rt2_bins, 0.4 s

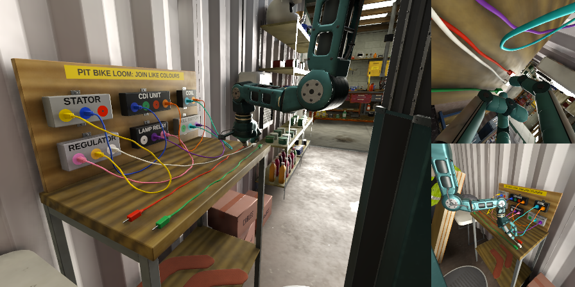R 297 -297 34, -1 -74 -67, -1 -67 74, 32, tips 0 30 107, 19 11 153, -19 11 152. Base. Camera 203 560 267, 25 -93 -27, -97 -25 -2

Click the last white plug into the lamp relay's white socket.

0 124 125 119 126 128 145 199 128 128 128 128 128 128 128 128 128 128 128 128
